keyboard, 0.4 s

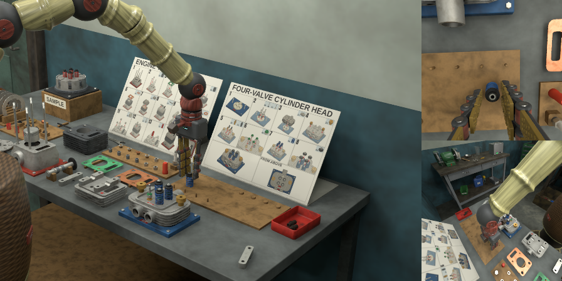R -40 868 1833, -1 100 0, -78 -1 62, 30. Base. Camera 929, 1 38 92, 100 -3 0

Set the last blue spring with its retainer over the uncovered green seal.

> f11
